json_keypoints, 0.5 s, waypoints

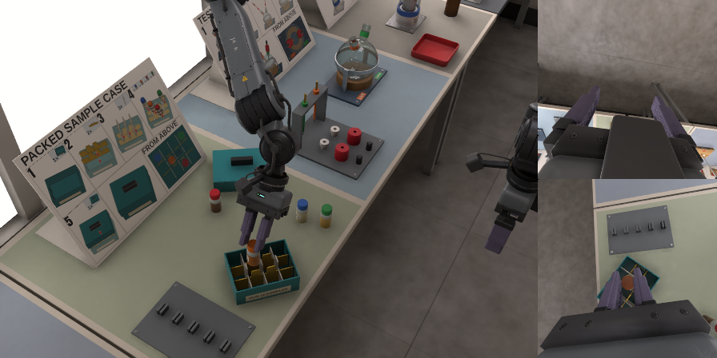R 427 -472 142, 49 -24 -84, -44 -90 0, 23. L 463 -9 261, 0 -1 -100, 86 -51 1, 94. Base. Camera 1167 -409 1112, -69 -3 -73, -4 100 0
{"right": {"points": [367.6, -442.3, 242.7, 436.3, -452.1, 142.4, 417.1, -491.0, 142.5]}, "left": {"points": [462.5, -7.6, 381.4, 512.0, -37.8, 261.9, 413.7, 19.9, 261.0]}, "base": [0.0, 0.0, 0.000]}

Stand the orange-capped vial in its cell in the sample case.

{"right": {"points": [367.3, -442.8, 226.7, 434.0, -456.5, 126.4, 419.4, -486.6, 126.5]}, "left": {"points": [462.5, -7.6, 381.4, 512.0, -37.9, 261.9, 413.7, 19.9, 261.0]}, "base": [0.2, -0.1, 0.000]}
